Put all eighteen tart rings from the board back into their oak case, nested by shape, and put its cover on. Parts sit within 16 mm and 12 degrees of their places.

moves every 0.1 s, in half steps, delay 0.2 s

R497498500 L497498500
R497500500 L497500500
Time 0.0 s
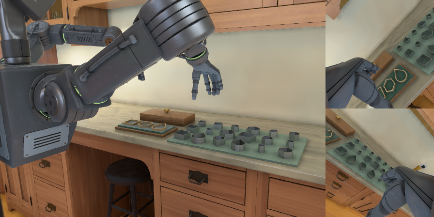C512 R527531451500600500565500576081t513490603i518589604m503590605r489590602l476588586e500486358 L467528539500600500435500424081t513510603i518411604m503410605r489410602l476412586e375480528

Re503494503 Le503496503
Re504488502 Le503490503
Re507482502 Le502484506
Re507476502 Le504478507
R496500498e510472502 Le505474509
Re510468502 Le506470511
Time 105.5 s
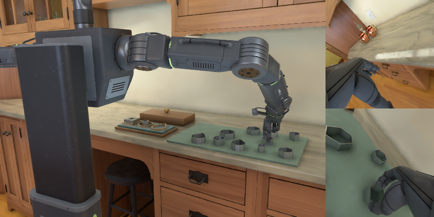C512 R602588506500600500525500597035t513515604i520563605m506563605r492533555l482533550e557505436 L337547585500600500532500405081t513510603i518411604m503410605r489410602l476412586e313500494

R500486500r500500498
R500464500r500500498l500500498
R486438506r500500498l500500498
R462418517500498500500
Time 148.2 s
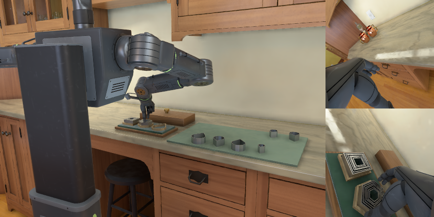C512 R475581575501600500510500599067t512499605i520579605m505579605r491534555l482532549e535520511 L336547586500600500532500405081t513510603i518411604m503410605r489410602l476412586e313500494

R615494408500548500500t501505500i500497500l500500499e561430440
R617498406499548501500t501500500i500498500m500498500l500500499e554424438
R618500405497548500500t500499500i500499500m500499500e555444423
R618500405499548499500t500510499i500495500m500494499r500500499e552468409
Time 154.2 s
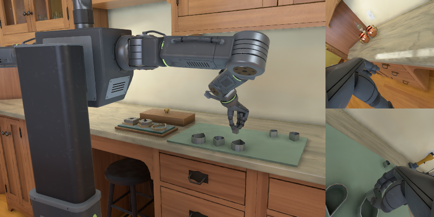C512 R567574501501600499584500554018t513525604i520556605m505554605r492534548l482535543e549501418 L337547585500600500532500405081t513510603i518411604m503410605r489410602l476412586e312499494

R411500567501416501500r499501500
R409500569501414501500
R409500569501414501500
R409500569501414501500
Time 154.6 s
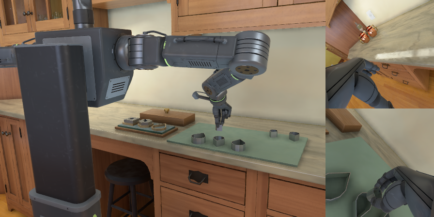C512 R553574512501600499551500586018t513525604i520556605m505554605r492535547l482535543e552501423 L337547585500600500532500405081t513510603i518411604m503410605r489410602l476412586e312499494

R411500567501416501500
R411498567501416501500e528502591
R409498569500416503500e525498599
R411498570501416501500
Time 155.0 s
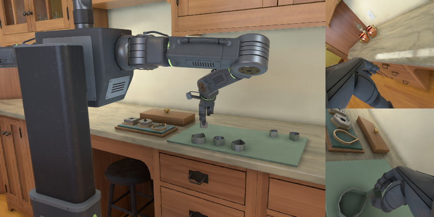C512 R537574525501600499500501600018t513525604i520556605m505554605r491536547l482535543e556503433 L337547585500600500532500405081t513510603i518411604m503410605r489410602l476412586e312499494

R411498567501416501500
R411500567501416501500
R411498567501416501500
R409498569501416501500
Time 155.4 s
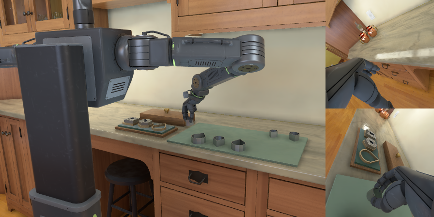C512 R524574535501600499460501592018t513525604i520556605m505554605r491536547l482535543e560502450 L337547585500600500532500405081t513510603i518411604m503410605r489410602l476412586e312500494

R409498566501416501500
R409498566501416501500
R409498566501416501500e459522633
R413498561500422503500e450522628
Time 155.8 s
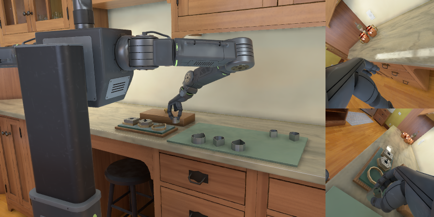C512 R509574547501600499419501558018t513525604i520556605m505554605r491536547l482535543e559503471 L337547586500600500532500405081t513510603i518411604m503410605r489410602l476412586e312500494

R423500554501430501500
R439508542501444501500
R457516529501460501500
R475518515501476501500
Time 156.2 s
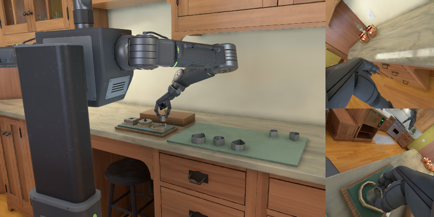C512 R495574558500600499402500519018t513525604i520556605m505554605r491536547l482535543e552507492 L336547586500600500532500405081t513510603i518411604m503410605r489410602l476412586e313499494

R487514505
hold
Rt501514496i499490498m499494498r500501499
hold
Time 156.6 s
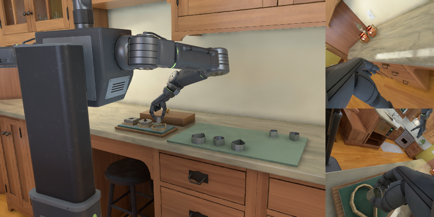C512 R491577561500600500400500505018t513525604i520556605m505554605r491536547l482535543e547510500 L336547586500600500532500405081t513510603i518411604m503410605r489410602l476412586e313499494

Ri499490497
hold
hold
R503498497
